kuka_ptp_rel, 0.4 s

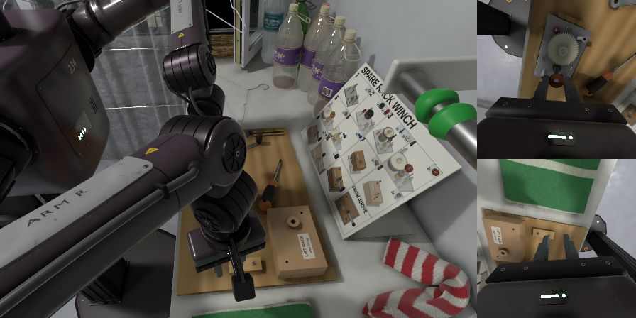R joints 133 59 -127 121 -79 18 41, 410 -271 154, 0 0 -100, -96 -27 0, 28. L joints 115 9 -108 108 -69 19 112, 387 -22 121, 0 0 -100, 97 25 0, 30. Torso joints 722. Base. Camera 411 -460 626, 6 69 -72, 100 -9 0

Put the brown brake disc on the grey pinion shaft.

L: PTP_REL {A1 -0.82, A2 0.04, A3 -0.61, A4 0.14, A5 0.46, A6 -1.04, A7 -0.02}
L: GRIP(0.3)
